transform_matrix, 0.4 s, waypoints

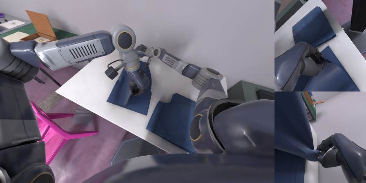R 752 -201 860, 61 -1 -79, 56 72 41, 0, tips 16 43 122, 24 58 126, 4 58 126, -13 51 121, -27 52 110. L 345 -67 962, 19 28 -94, 58 74 34, 0, tips 17 -44 122, 23 -57 125, 4 -53 124, -12 -51 122, -27 -53 109. Base. Head -15 56. Camera 103 -20 1329, 54 -14 -83, -26 -97 0
right matrix: -0.567 0.557 0.607 0.752 0.694 0.720 -0.013 -0.201 -0.444 0.414 -0.794 0.860; gripper: 0.000; thumb: 0.016 0.043 0.122; index: 0.024 0.058 0.126; middle: 0.004 0.058 0.126; ring: -0.013 0.051 0.121; little: -0.027 0.052 0.110
left matrix: -0.794 0.576 0.192 0.345 0.607 0.743 0.281 -0.067 0.019 0.340 -0.940 0.962; gripper: 0.000; thumb: 0.017 -0.044 0.122; index: 0.023 -0.057 0.125; middle: 0.004 -0.053 0.124; ring: -0.012 -0.051 0.122; little: -0.027 -0.053 0.109
base: 0.000 0.000 0.000
head: -0.262 0.976

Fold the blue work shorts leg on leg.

right matrix: -0.558 0.557 0.616 0.745 0.704 0.711 -0.006 -0.213 -0.441 0.430 -0.788 0.840; thumb: 0.018 0.067 0.110; index: 0.020 0.040 0.119; middle: 0.004 0.049 0.122; ring: -0.013 0.052 0.121
left matrix: -0.795 0.569 0.209 0.323 0.606 0.738 0.297 -0.097 0.015 0.363 -0.932 0.914; thumb: 0.019 -0.067 0.110; index: 0.020 -0.040 0.118; middle: 0.005 -0.048 0.121; ring: -0.012 -0.050 0.122
